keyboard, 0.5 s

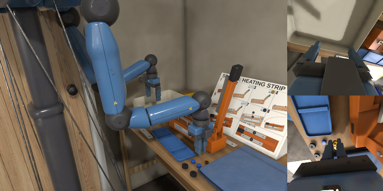R 197 522 726, 0 100 0, 88 0 48, 15. L 25 434 1170, 0 100 0, 53 0 -85, 94. Base. Camera 1347, -3 34 94, 100 8 0

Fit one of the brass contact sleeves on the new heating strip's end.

R> a11 r66 w71 x5
